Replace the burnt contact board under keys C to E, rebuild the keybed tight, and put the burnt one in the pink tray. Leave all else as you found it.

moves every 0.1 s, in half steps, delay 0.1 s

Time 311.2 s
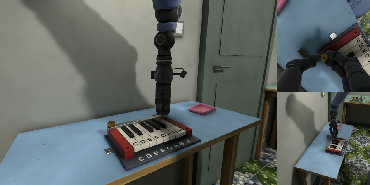C511 R521543387499600500464499407012t500481676i515515677m485515677e505374317

R505496497500594500500
R505494497500594500500e519480531
R505496497500594500500
R505496497500596500500
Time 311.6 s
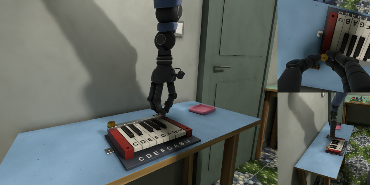C511 R522543387499600500407499463012t500481675i515516677m485516677e510368322

R504494495500594500500t500509497i500494498m500494498e522482533
R503494497500594500500t500501500i500499500m500499500
R503496497500588500500t500498500i500501500m500501500
R503496497500554500500t500497500i500502500m500502500
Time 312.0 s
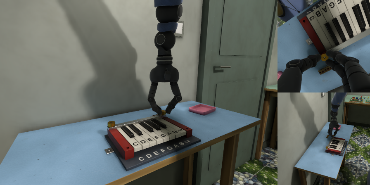C511 R522543387499600500404499528015t500480676i515517678m485518678e515363327

Rt500496499i500503499m500503499
Rt500496500i500503499
Rt500499500i500503499m500502499
R503496500499494502500i500502500
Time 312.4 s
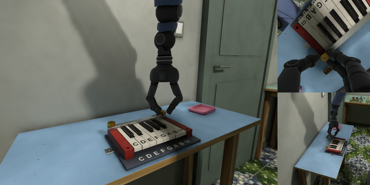C511 R522543387500600500405500531021t500476676i515520677m485520677e515363328

R503496500499460502500i500502500m500503500
R503494500500424500500t500499501i500502501m500503501
R502494501500408500500t500498501i500503501e477526481
R502494501500406500500m500502501
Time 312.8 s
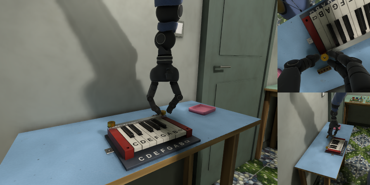C511 R522543387499600500401499483024t500476676i515522677m485523678e512366324

R503494500500406500500
R501494498500406500500t500499500e478528482
R502494501500406500500
R502496501500406500500
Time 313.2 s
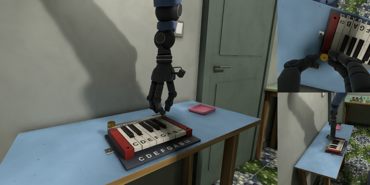C511 R522542387500600500437500422026t500475677i515523678m485524678e508371318

R501496498500406500500
R501496498499406502500e482528488
R501496498499406502500
R501498498500406500500
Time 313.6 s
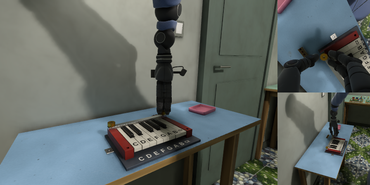C511 R521542387499600500505500400026t500475677i515523678m485524678e503377313

R501498498500406500500e481532485
R501496498500406500500
R503496500500406500500
R501498498499406502500e484532492
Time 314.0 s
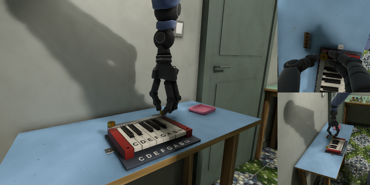C511 R521542387500600500570500429026t500475677i515523678m485524678e500383308

R501498498499406502500
R501496498500406500500e486530491
R503496497500406500500
R503498497500406500500
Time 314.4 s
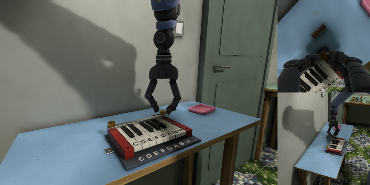C511 R521542387500600500600500502026t500475677i515523678m485524678e497389304

R503498497500406500500
R503498497499406502500e488530493
R504498498499406502500
R504496498500404500500
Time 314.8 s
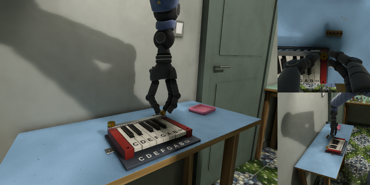C511 R521542387499600500579501561026t500475677i515523678m485524678e494395301

R501496498500406500500e489530494
R503498500500408500500
R506500499500406500500
R506500499500406500500e489534494
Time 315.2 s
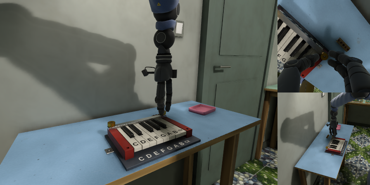C511 R522543387500600500509500600026t500475677i515523678m485524678e491402297

R504500498499406502500
R503500500500406500500t500505500i500496500m500495500
R503500500500406500500e491532495
R503498500500408500500t500505500i500496500m500495500
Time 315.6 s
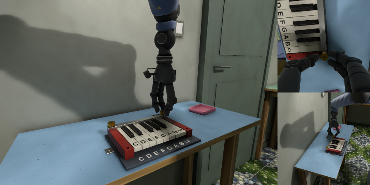C511 R522543387499600500449499586021t500478677i515521678m485521678e490408295

R504498498500438500500t500505500i500496500m500495500
R504498498500478500500t500499500i500496500m500495500
Rt500499500i500496500m500501500
Rt500506498i500497499m500496498
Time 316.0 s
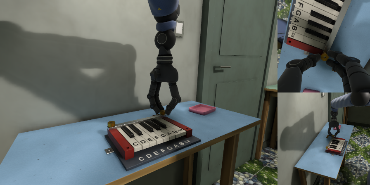C511 R522543387499600500427499568018t500478677i515519678m485519678e489411294

R501498498500502500500t500514495i500493497m500491496
R501498498500532500500t500519492i500488495m500486495
R501498498500572500500t500514494i500491496m500490496e506482518
R501496498499590502500t500513495
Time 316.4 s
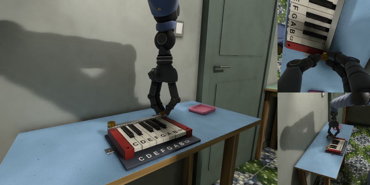C511 R522543387499600500456500590012t500482676i515517677m485516677e490408295

R501496498500594500500t500514494i500490496m500490496
R500498500500594500500t500515494i500489496m500489496e506480512
R500496500502594501500
R503496500502596501500e507476516
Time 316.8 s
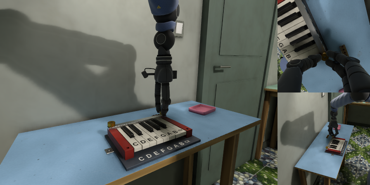C511 R521543387499600500517501599012t500482676i515517677m485516677e492402298

R503498500500596500500
R504498501500594500500
R504496501500594500500e509478518
R504496501500596500500
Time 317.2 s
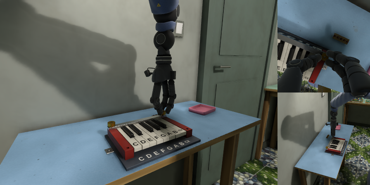C511 R521543387499600499584501555011t500482676i515516677m485515677e494396301

R504498501501594498500e509478518
R506498499501594498500
R506496499502596501500
R506496499500594500500e511478522
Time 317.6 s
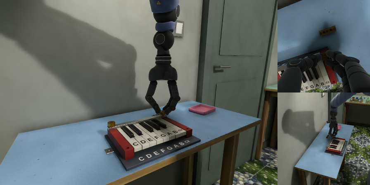C511 R521543387498600500599501485011t500482676i515516677m485515677e496390305

R507498501500594500500
R507498498501594498500e512478523
R507498498501594498500
R507498498500594500500
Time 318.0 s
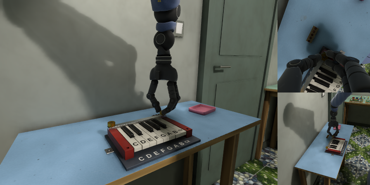C511 R521543388499600500564501423011t500482676i515516677m485515677e500383309

R507498498498596499500
R507498498498594499500e514480527
R507498498500594500500
R505498497500594500500
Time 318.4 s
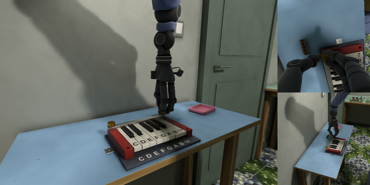C511 R521543388499600500497500400010t500482676i515515677m485515677e503377314

R505498497500596500500e516480528
R505498497500594500500
R505498497498594499500
R504498495498594499500e518482532
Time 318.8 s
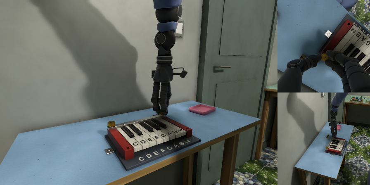C511 R522543388499600500439499421010t500483676i515516677m485515677e507372319

R504498495500596500500t500513495i500492497m500492498
R504498495500594500500t500509496i500495498m500495499
R504500495500594500500t500505498i500497499m500498499e519484534
R503500497500594500500t500502499i500499499m500498499
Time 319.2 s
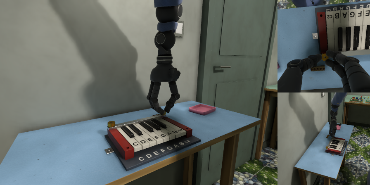C511 R522543387499600500400499491011t500483676i515516677m485516677e512366324

R503498497500594500500t500499500i500500499m500500499
R503498497500570500500t500498500i500501500m500501500
R503500497500530500500t500497500i500503500m500502500
Rt500496500i500504501m500503500
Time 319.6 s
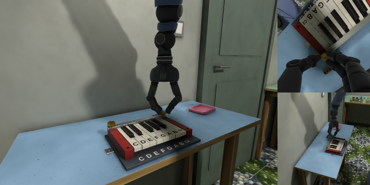C511 R522543387499600500405500531016t500480676i515518677m485518677e515363328

Rt500494500i500506501m500506500
Ri500506501m500507501
Rt500497501i500504501
R503494500500476500500m500502501
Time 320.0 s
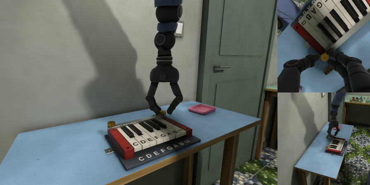C511 R522543387499600499404500528027t500475676i515524678m485524678e515363328

R503494500500436500500e486516491
R501494498500412500500
R502494501500406500500
R502494501499406502500
